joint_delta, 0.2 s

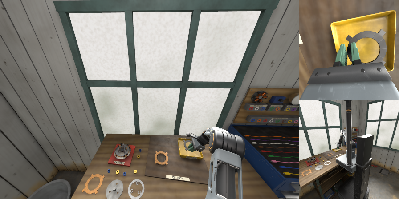R joints 25 54 79 32 62 50, 563 -135 68, 5 50 -87, 100 -8 1, 15. Torso joints 574. Base. Camera 32 170 771, 89 3 -46, 4 -100 0

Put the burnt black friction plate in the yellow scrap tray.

R499499505502496498485 B500500500
